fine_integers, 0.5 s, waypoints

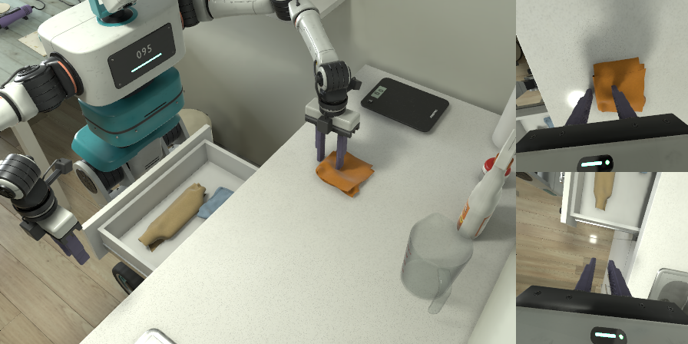R 367 -429 995, 3 8 -100, 99 10 3, 30. L 604 186 931, 8 -2 -100, 100 4 7, 46. Base. Camera 1031 -591 1837, -45 51 -74, 77 64 -3
36667,-42867,99460,-20850,-22972,-1228,2984,60449,18631,93089,21307,22154,593,4650,0,0,0

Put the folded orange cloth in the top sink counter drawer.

36530,-43688,99441,-21538,-22473,-1093,2984,60443,18631,92791,21307,22149,602,4650,-4,0,0
